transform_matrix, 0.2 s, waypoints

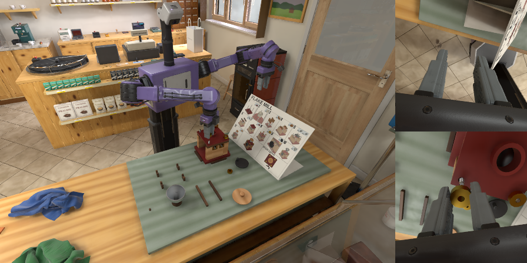R 508 -82 205, 0 0 -100, -24 97 0, 26. L 479 360 324, 0 0 -100, -16 -99 0, 36. Base. Camera 1103 -638 816, -63 51 -59, 63 77 -1
right matrix: -0.970 -0.243 0.001 0.508 -0.243 0.970 0.000 -0.082 -0.001 0.000 -1.000 0.205; gripper: 0.026
left matrix: 0.987 -0.158 -0.001 0.479 -0.158 -0.987 0.001 0.360 -0.001 0.000 -1.000 0.324; gripper: 0.036
base: 0.000 0.000 0.000

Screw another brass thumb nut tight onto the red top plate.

right matrix: -0.970 -0.243 0.001 0.508 -0.243 0.970 0.000 -0.082 0.000 -0.001 -1.000 0.197; gripper: 0.000
left matrix: 0.987 -0.158 -0.002 0.479 -0.158 -0.987 0.000 0.360 -0.002 0.000 -1.000 0.323
